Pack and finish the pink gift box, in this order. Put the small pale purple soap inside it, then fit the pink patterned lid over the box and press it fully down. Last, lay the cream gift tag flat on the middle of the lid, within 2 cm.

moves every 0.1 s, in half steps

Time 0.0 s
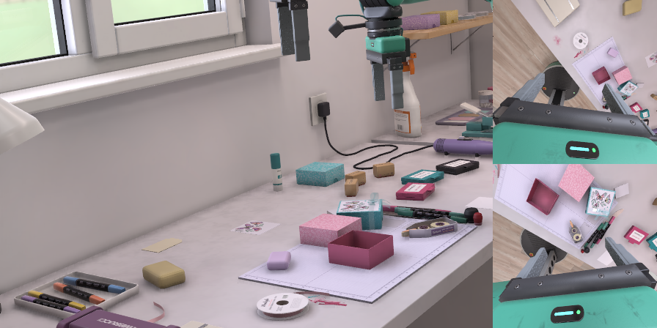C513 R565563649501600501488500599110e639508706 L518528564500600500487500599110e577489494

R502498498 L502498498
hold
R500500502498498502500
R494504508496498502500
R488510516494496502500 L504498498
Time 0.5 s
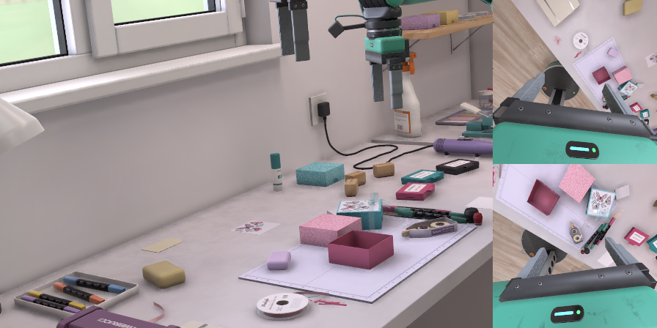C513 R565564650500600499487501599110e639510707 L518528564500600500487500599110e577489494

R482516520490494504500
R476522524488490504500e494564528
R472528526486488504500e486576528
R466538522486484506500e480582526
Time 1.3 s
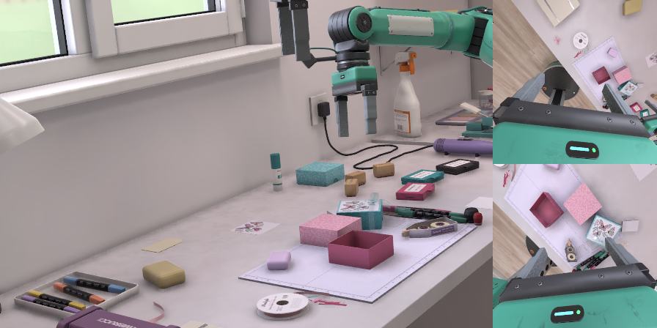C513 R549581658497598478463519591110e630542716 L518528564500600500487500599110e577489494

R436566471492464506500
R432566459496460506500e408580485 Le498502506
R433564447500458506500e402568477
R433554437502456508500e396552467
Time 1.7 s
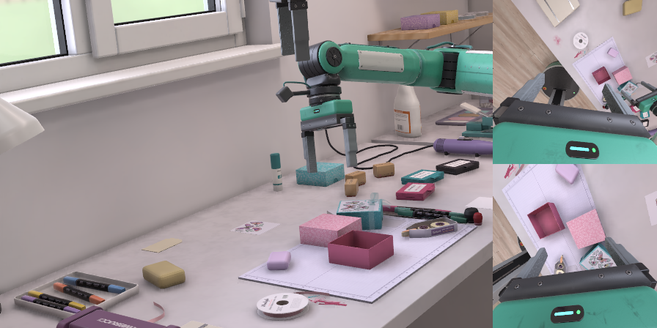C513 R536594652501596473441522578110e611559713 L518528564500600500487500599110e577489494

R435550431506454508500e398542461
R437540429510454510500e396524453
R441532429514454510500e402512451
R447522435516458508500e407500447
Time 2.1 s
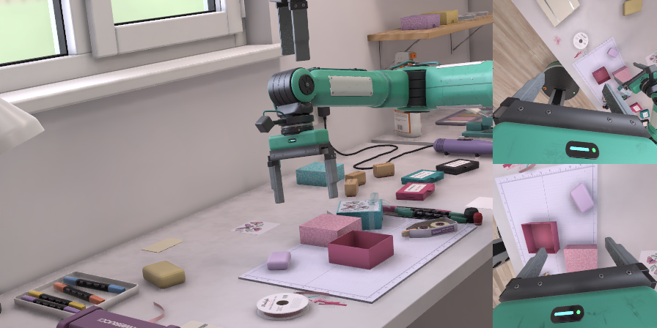C513 R520606636504598481414513550110e589565704 L518528564500600500487500599110e577489494

R453516442516460508500e418490449
R458510450516466508500e432486453
R464504458516470508500e442484457
R472500466514476508500e454480466
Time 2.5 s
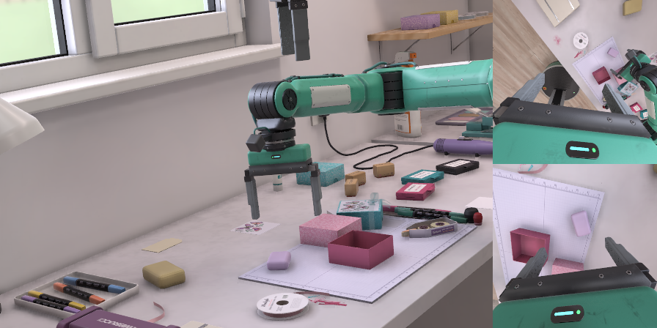C513 R510609625503600494404505526110e574562694 L518528564500600500487500599110e577488493

R478498474512482506500e464486470
R486496482508488504500e476488480
R494498490504492502500
hold
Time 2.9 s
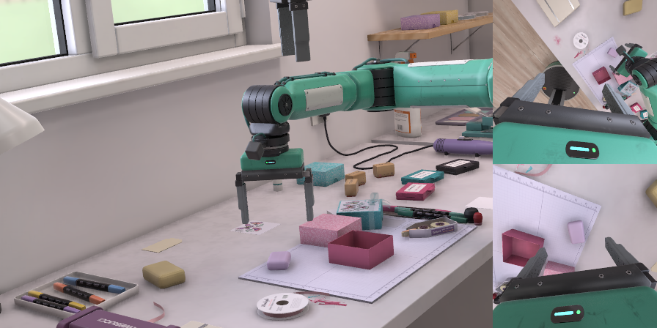C513 R507609621500600500401500516110e569559689 L518528564500600500487500599110e577490494

R502496498
hold
hold
hold
hold
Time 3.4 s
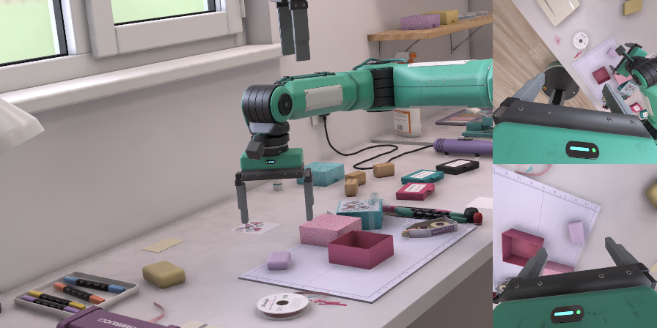C513 R506609621500600500401500516110e568559689 L518528564500600500487500599110e577490494

R504496498
hold
hold
hold
R500512504500502500489
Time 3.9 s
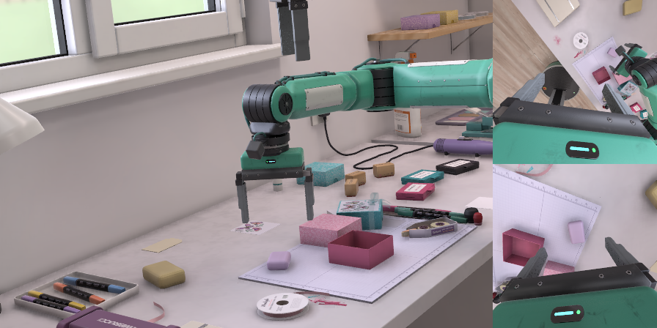C513 R507609621500600500401500516110e569559689 L518528564500600500487500599110e577490494

R500528508500502500462
R500544510
R500550506500502502486
R502546502
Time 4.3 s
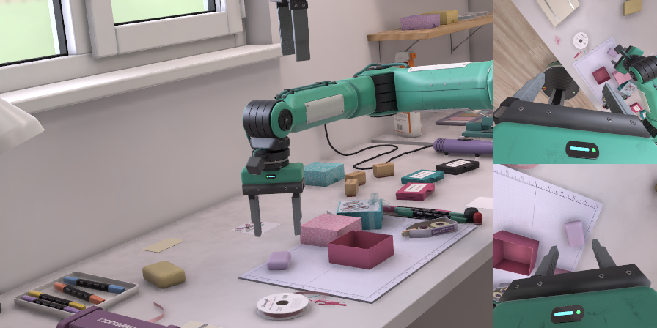C513 R506618623500600500401500517064e570562690 L518528564500600500487500599110e577490494

R502532500
R502516498
hold
hold
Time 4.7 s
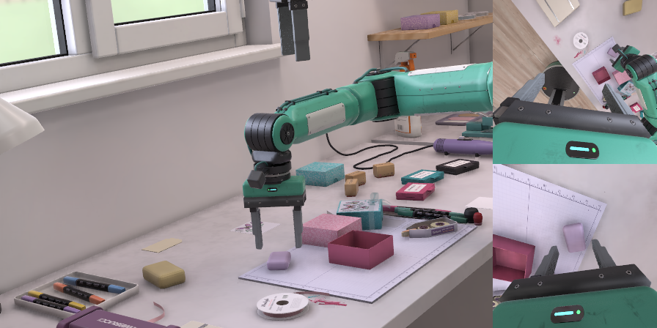C513 R506622623500600500402500517064e570564690 L518528564500600500487500599110e577490494

hold
R502500500
R502504500
R502508500
R502510498
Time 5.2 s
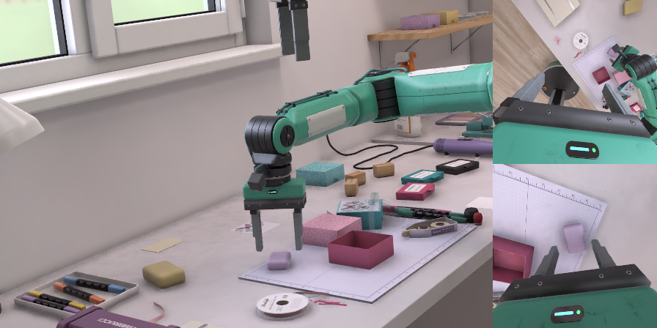C513 R506624623500600500402500517064e570565690 L518528564500600500487500599110e577490494

R502510498
R502508498
R502508500
R502508500
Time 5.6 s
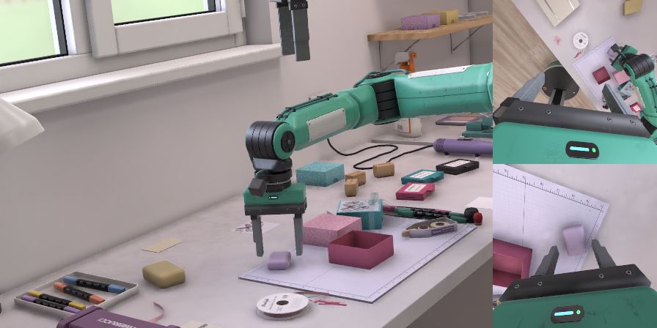C513 R506626623500600500402500517064e570566690 L518528564500600500487500599110e577490494

R502510498
R502510498
hold
hold
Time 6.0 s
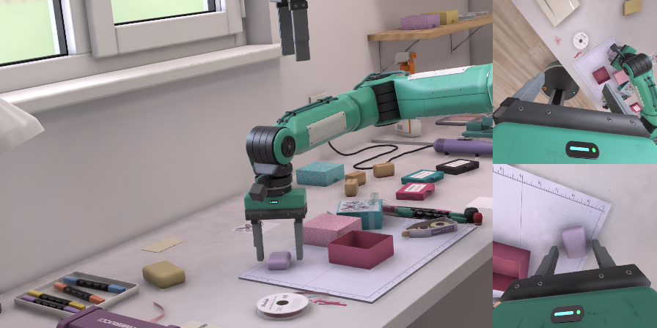C513 R506628623500600500402500517064e570567690 L518528564500600500487500599110e577490494

R502498498500500500467
hold
hold
hold
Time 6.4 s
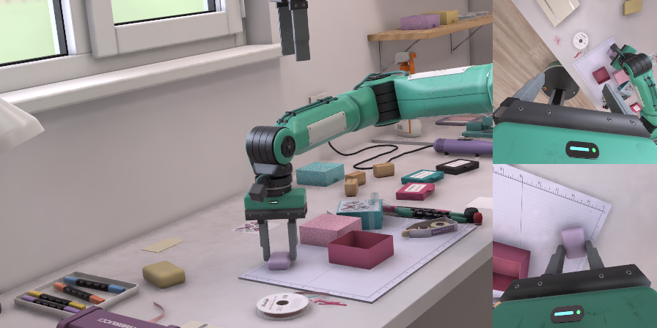C513 R506628623500600500402500517039e570567690 L518528564500600500487500599110e577490494

hold
hold
R502476500500502500500
R506454498500504500500
R526434496500512500500e506472508
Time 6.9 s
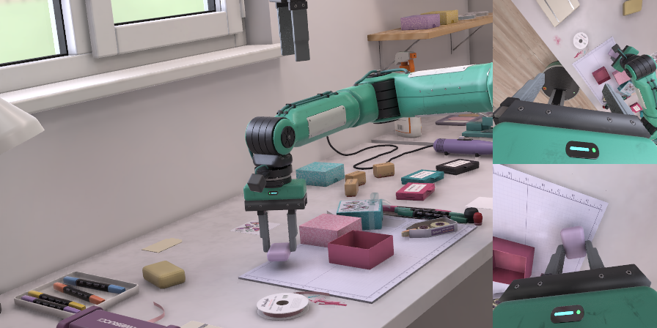C513 R507622623500600500402500520039e570565690 L518528564500600500487500599110e577490494

R550428496500522500500
R572440495500530500500
R586462493500534498500
R594476493500536498500
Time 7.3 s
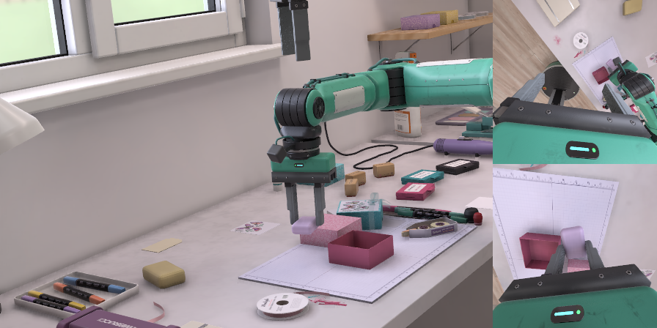C513 R523611622499600500409499542039e576560696 L518528564500600500487500599110e577489494

R598484493500536498500
R596494493500532498500
R592502491500526498500
R568514493500518498500
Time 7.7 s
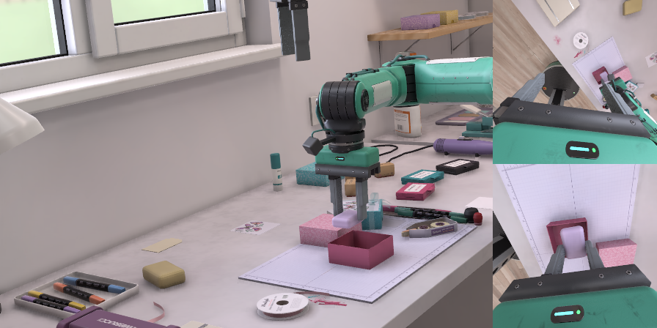C513 R542611620499600500420499560039e584560702 L518528564500600500487500599110e577489494

R540520496500510498500
R518514498
R506504498
hold
hold
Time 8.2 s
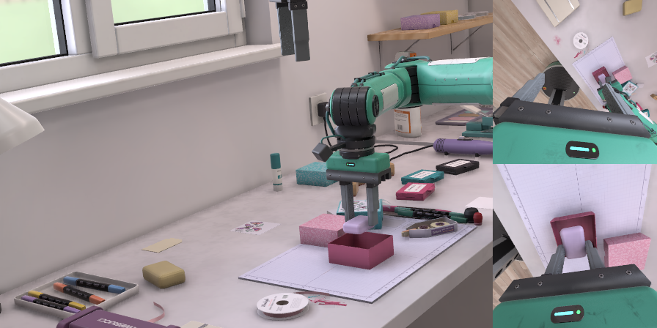C513 R545613620500600500422500563039e586561703 L518528564500600500487500599110e577489494

R502516502e504496504
R502536506500500502500
R502548506
R502552500
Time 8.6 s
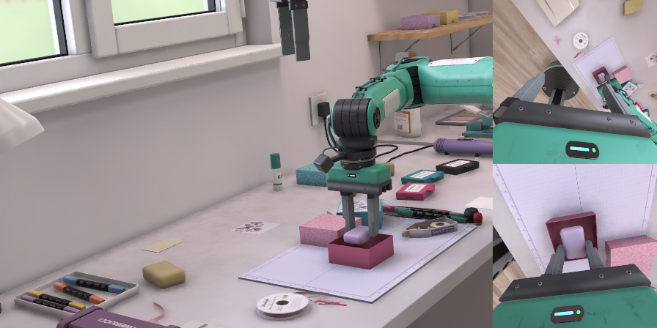C513 R545620621500600500422500563039e588562703 L518528564500600500487500599110e577489494

R502544498
R502530498500500500510
R502514500
hold
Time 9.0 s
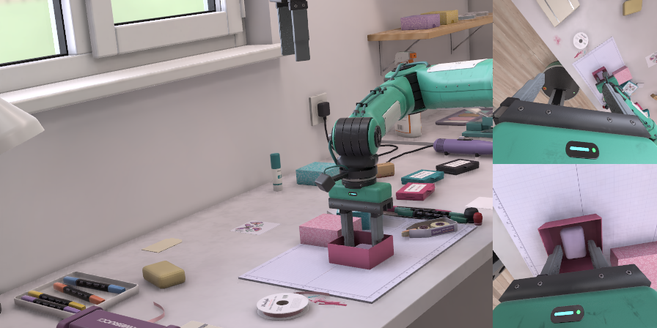C513 R545628621500600500422500563049e588564703 L518528564500600500487500599110e577489494

R502498498
hold
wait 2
R502480500
R502460500
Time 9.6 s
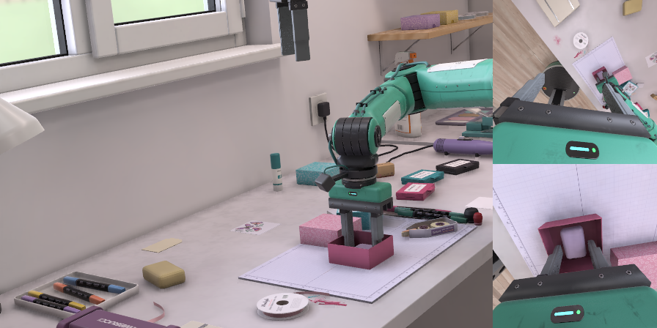C513 R546628621500600500422500563049e588564703 L518528564500600500487500599110e577489494

R500436504
R496424514
R486436544500498500500
R475456576500498500524
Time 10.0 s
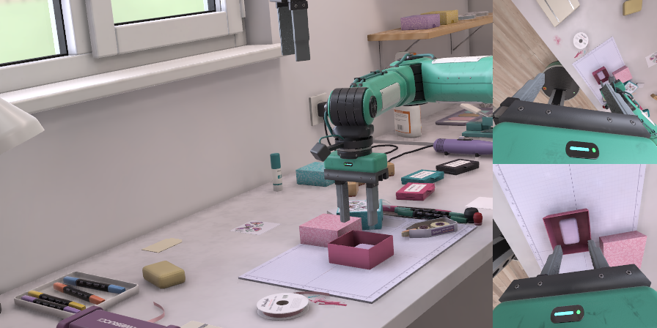C513 R544613626500600500422500562049e591559706 L518528564500600500487500599110e577489494

R467476598500498500500
R467494598502498500540
R469510588502498500500
R473522570502498500516
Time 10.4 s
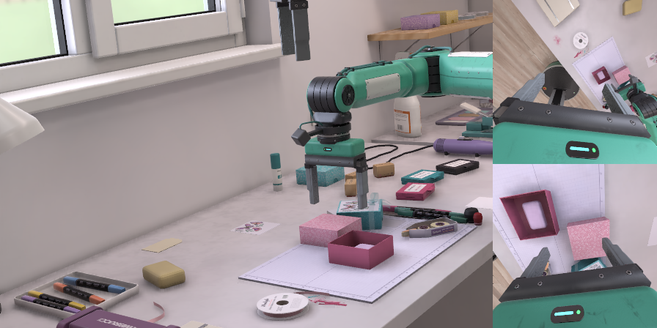C513 R537611646500600500421500561099e603557711 L518528564500600500487500599110e577489494

R484526544
R494526522
R500516506
hold
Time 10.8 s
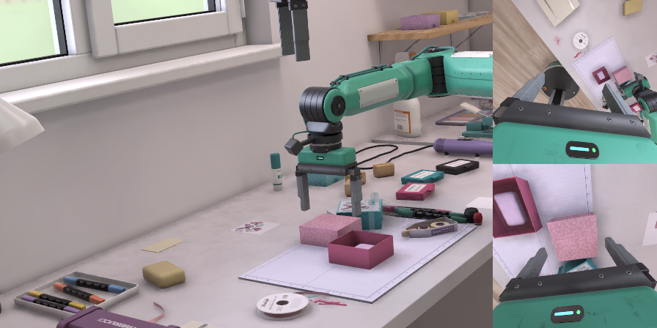C513 R534617653500600500420500561110e605558712 L518528564500600500487500599110e577489494

hold
hold
hold
R502502500500502502500
R504506504
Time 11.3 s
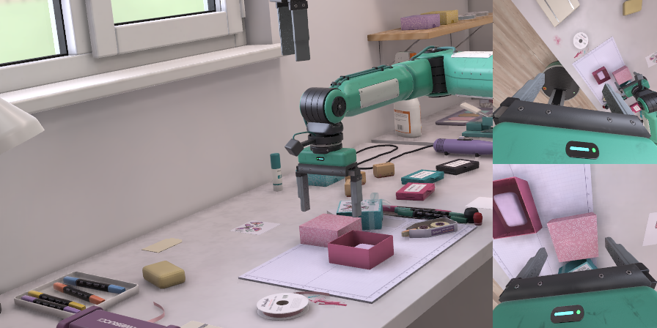C513 R534617653500600500421500561110e606558712 L518528564500600500487500599110e577489494

R504506504500502500500
R504506504
R502508502
R502510500
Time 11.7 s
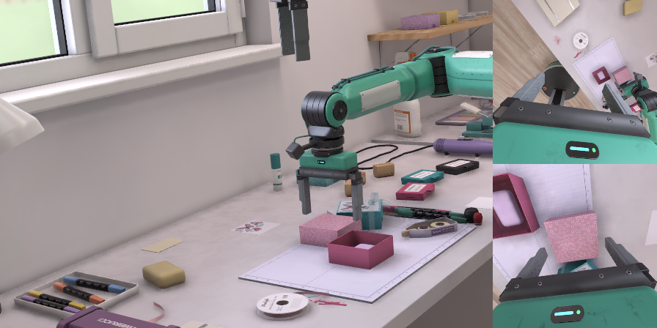C513 R535619654500600500421500562110e607558712 L518528564500600500487500599110e577489494

R502510498
R502508498
R502508498
R502510498
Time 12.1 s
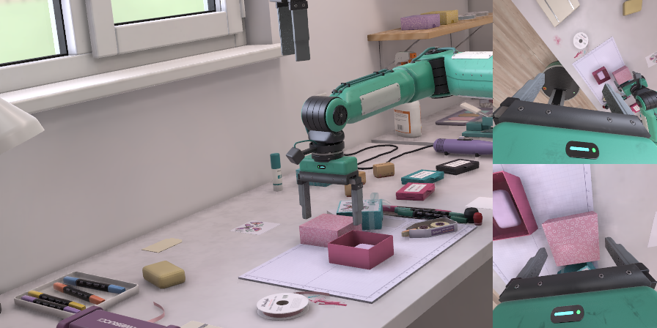C513 R535622654500600500421500562110e606558712 L518528564500600500487500599110e577489494

R502510498
R502508498
R502508498
R502508498
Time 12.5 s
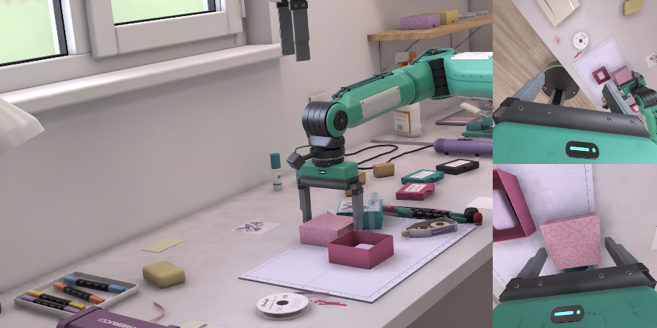C513 R535624654500600500421500562110e606559712 L518528564500600500487500599110e577489494

hold
hold
R502498500500500500472
hold
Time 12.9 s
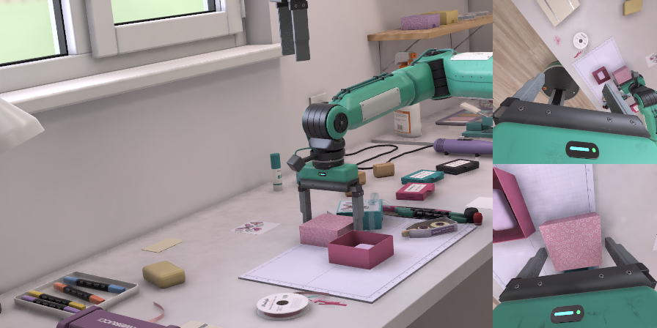C513 R535625654500600500421500562110e606559712 L518528564500600500487500599110e577489494

hold
hold
hold
hold
R502478498
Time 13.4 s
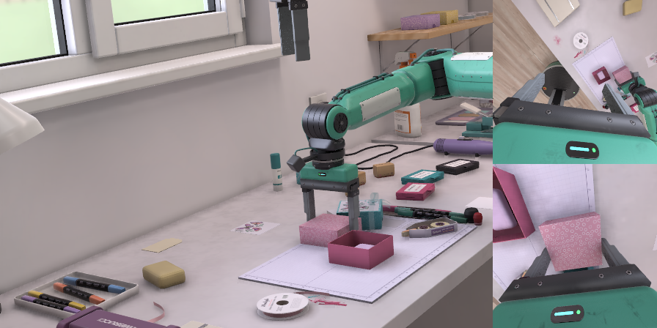C513 R535625654500600500421500562090e606559712 L518528564500600500487500599110e577489494

R502456496
R506438486500500502500
R512430472
R519440446500502504500e480490496
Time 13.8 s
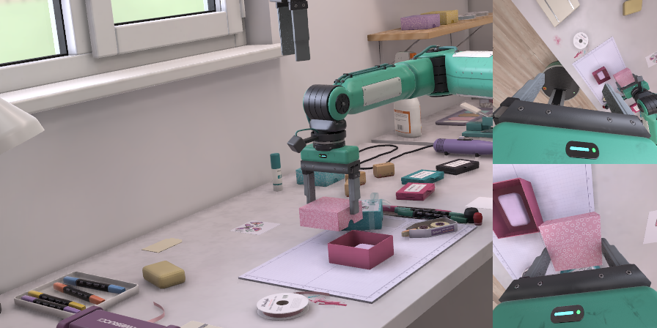C513 R535615652499600500421499562090e606557712 L518528564500600500487500599110e577489494

R525458422498502506500e470490492
R529476410498502508500e462502486
R531488410498502508500e454504482
R531498412498502508500e450506478
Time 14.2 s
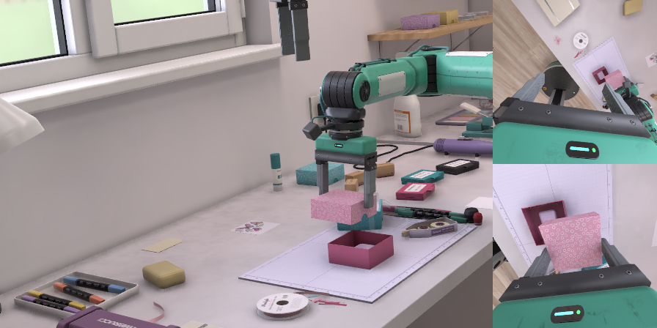C513 R540608636494600499423496563090e598557709 L518528564500600500487500599110e577489494

R527504420498500506500
R519514442500500504500
R510520466
R506514486
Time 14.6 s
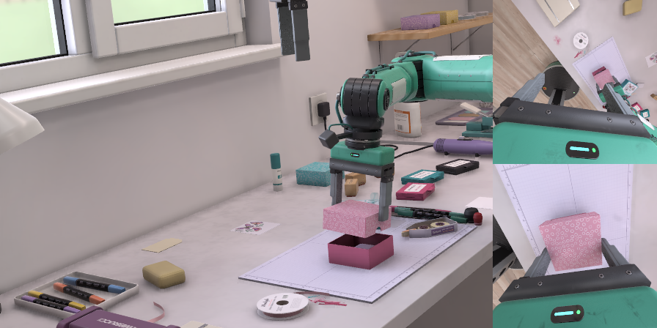C513 R545611621489599499423492564090e590559705 L518528564500600500487500599110e577489494

hold
hold
hold
R502498498
R504500500
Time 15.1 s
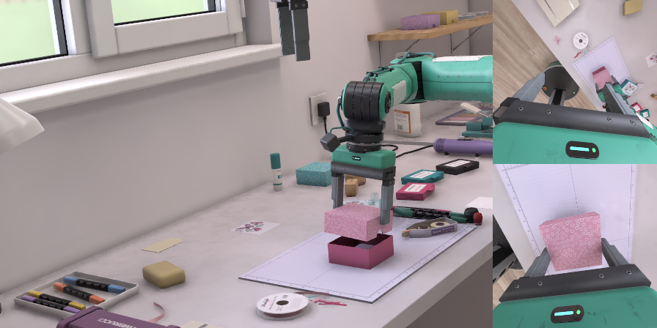C513 R545611620490599499423493564090e590559705 L518528564500600500487500599110e577489494

R506504500
R508508502
R508508502500500502500
R506506500
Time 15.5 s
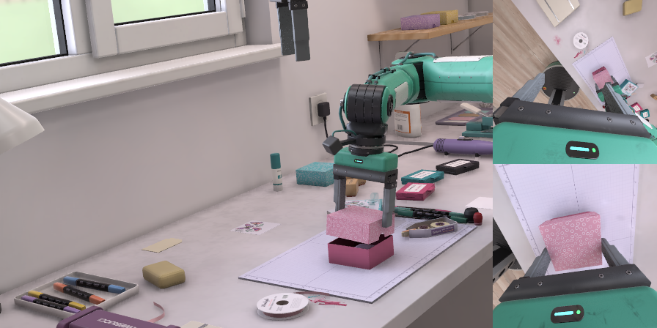C513 R546613621489599499423492564090e591559705 L518528564500600500487500599110e577489494

R504506500
R500506498
R496504498
R494504498
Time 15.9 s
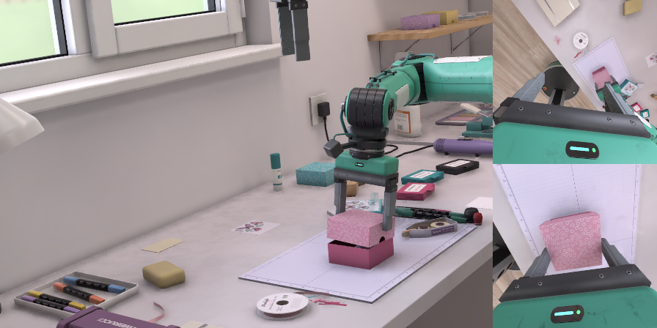C513 R546615621489599499423492564090e591560705 L518528564500600500487500599110e577489494

R496504498500500498500
R500506498500500494500
R500506498500500490500
R500506498500500488500
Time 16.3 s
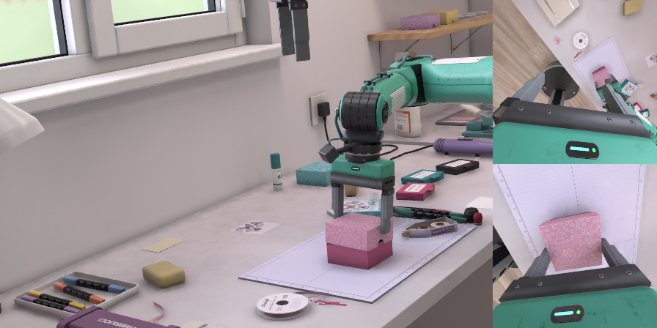C513 R545616621492600499423495564090e589561705 L518528564500600500487500599110e577489494

R502508498502500490500
R502508498502500492500
R502508498
R502508500
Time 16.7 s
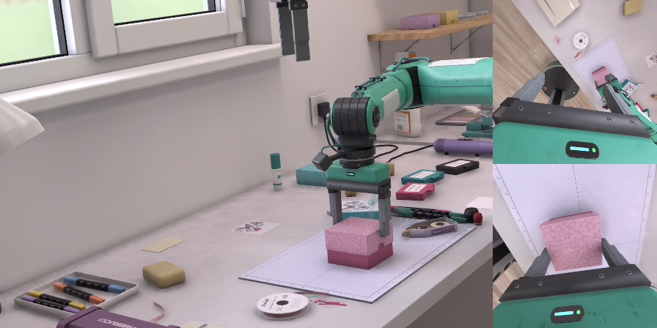C513 R545619621500600500423500564090e587561703 L518528564500600500487500599110e577489494

R502510500
R502510498
R502510498
R502508498
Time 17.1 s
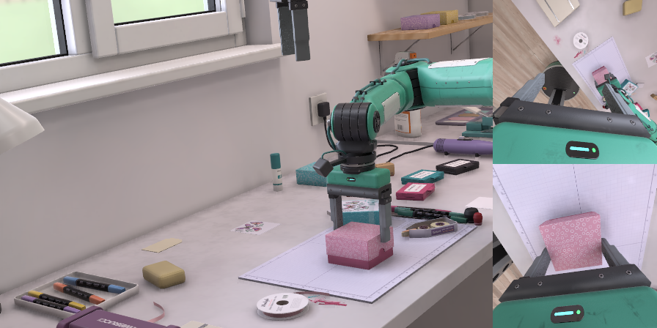C513 R545621621499600500423500564090e587562703 L518528564500600500487500599110e577489494

R502508498
R502510498
R500510500
R500510500
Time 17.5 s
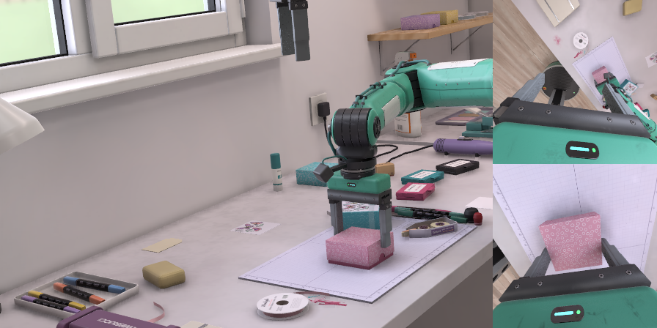C513 R545624621499600500423500564090e587563703 L518528564500600500487500599110e577489494

R502510498
R502508498
R502510498
R502498498
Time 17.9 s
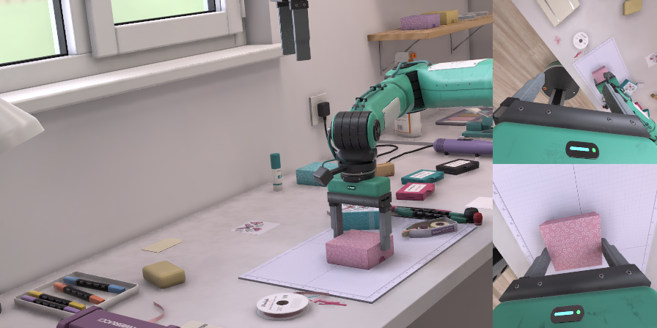C513 R545625621499600500423499564090e587564703 L518528564500600500487500599110e577489494

hold
hold
hold
hold
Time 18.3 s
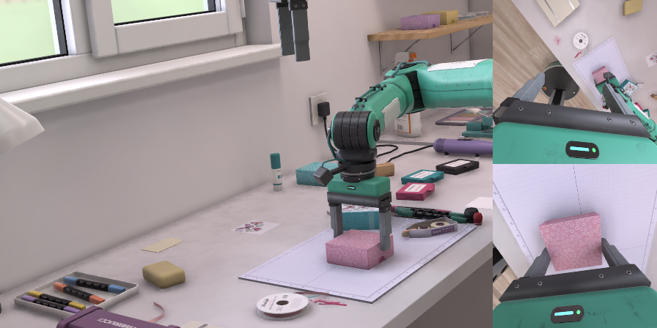C513 R545625621499600500423500564090e587564703 L518528564500600500487500599110e577489494

hold
hold
R502502498
R502506498
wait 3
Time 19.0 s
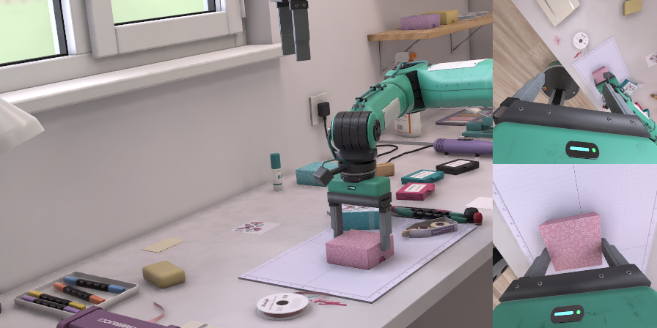C513 R545625621499600500423500564090e587564703 L518528564500600500487500599110e577489494

R502502498500500500520
R502496498
R502476500
R498452502
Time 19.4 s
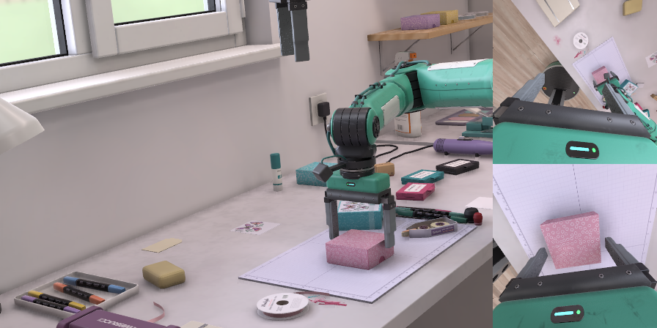C513 R545623621500600500423500564110e587563703 L517528564500600500487500599110e577489494

R476436512500510504500
R448432525500522506500
R420452539498532506500
R398476549498538508500
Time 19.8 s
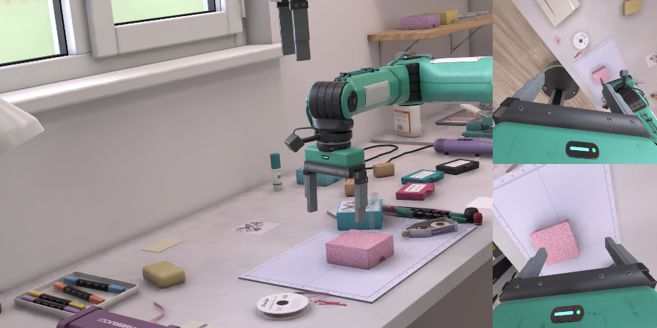C513 R531610628496600499436498576110e588560704 L518528564500600500487500599110e577489494

R387492555500544512500
R385496557500548514500e480498488
R387498557498552514500e474498484
R387496555498556514500e468500480
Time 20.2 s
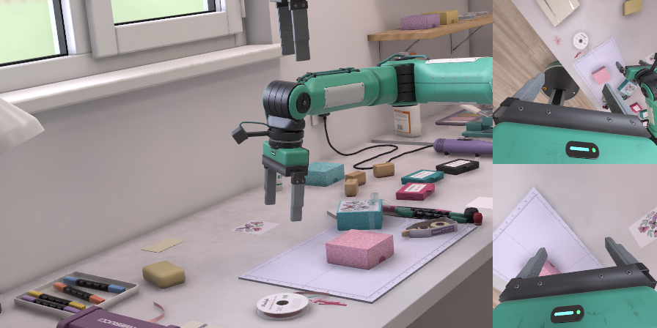C513 R507610640487599502468494595110e584560701 L518528564500600500487500599110e577489494

R385498557500558516500
R385498557500556516497
R387498559500556516500
R387496557498556516500
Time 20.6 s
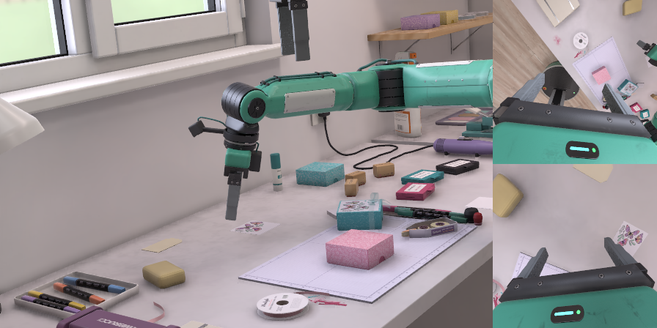C513 R482610653479597508510494599107e576561695 L518528564500600500487500599110e577489494

R385498557498556516500
R387500557500552514500e437498441
R389506557500546512500
R393516555500542512500
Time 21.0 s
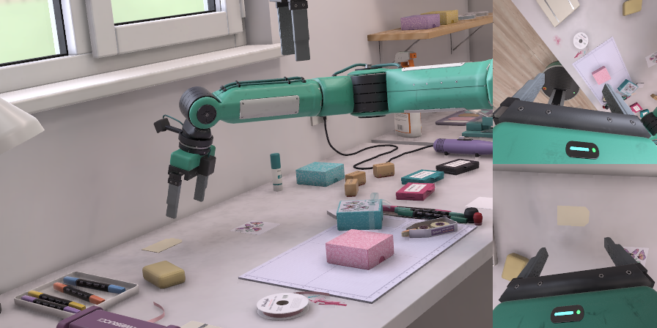C513 R458611666475596515546498589107e563561684 L518528564500600500487500599110e577489494

R416544543502536512500
R440564529502528510500
R468562516502516506500
R490546504
